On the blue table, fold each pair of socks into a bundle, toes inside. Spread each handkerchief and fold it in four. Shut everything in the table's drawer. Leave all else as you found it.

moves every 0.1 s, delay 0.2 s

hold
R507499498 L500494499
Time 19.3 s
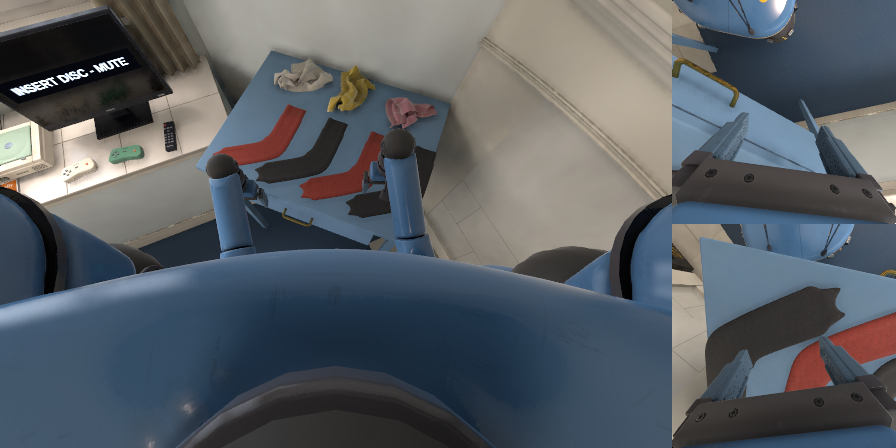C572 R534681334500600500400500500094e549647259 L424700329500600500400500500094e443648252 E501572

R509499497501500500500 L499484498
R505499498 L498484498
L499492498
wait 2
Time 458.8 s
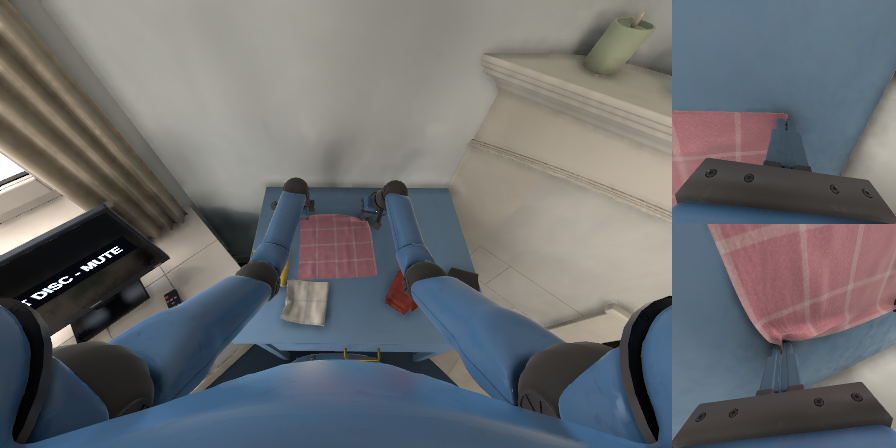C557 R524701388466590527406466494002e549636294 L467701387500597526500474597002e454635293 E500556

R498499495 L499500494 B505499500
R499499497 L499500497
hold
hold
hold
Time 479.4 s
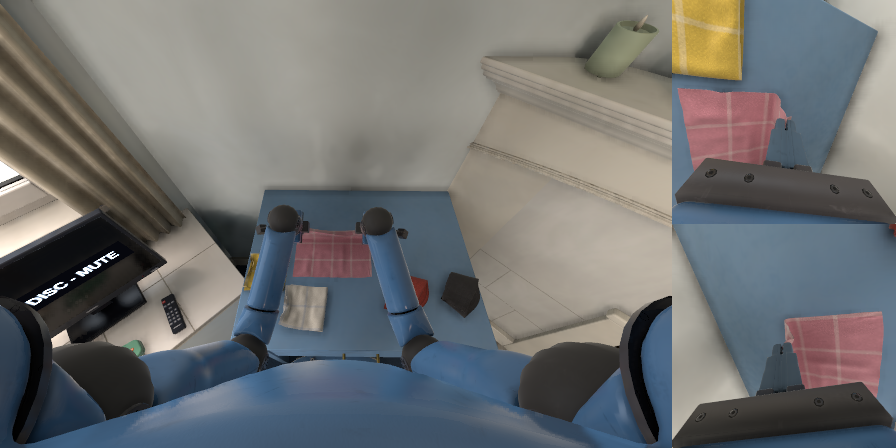C557 R524681355502590544497545411002e546652259 L467681356502590544503456590002e449652258 E500556

R499510479506500500500 L499511479507500500500
R499512479506499500500 L498512479506500500500
R499513480507500500500 L498513480506500499500
R499514481507500500500 L499514481507500499500
R500516481507500500500 L499516482507500500500
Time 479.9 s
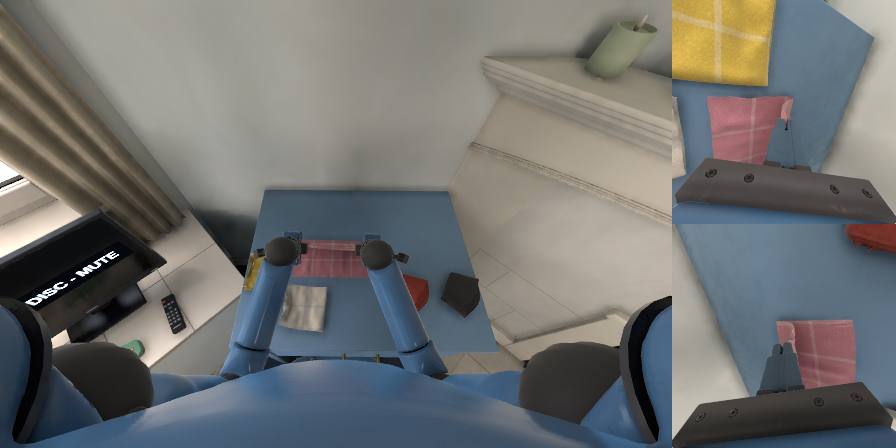C557 R524686343502583555497555417002e552654240 L466685345502583555503445583002e445654239 E500556

R500518482507500500500 L499518483507500500500
R499520483507500499500 L499520483507500500500
R499519485507500499500 L500519484507500500500
R500517487506500500500 L499517487506500500500
R500512491 L499511491504501499500
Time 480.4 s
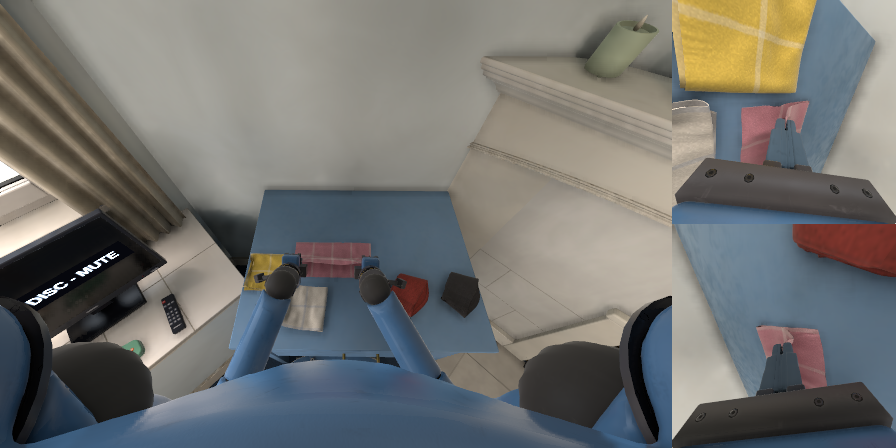C557 R524695333503575566498566425002e560653226 L465695335502576565503435576002e439652222 E500556

R500505496501499500500 L500505496
L500501500501500500500
hold
hold
hold
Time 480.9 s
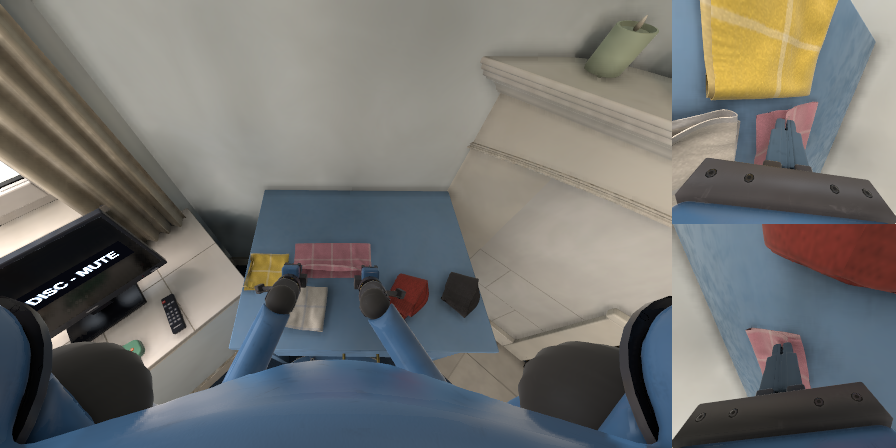C557 R524699330502572569498569428002e563651221 L465699332503572569503430572002e436651216 E500556

hold
R501499500504501500500 L499499500503499500500
R502498500507501500500 L498498501506499500500
R503497500508501500500 L497498501508499500500
R502497500508501500510 L498497501508500500510
R501498499505500500506 L499498500505500500506
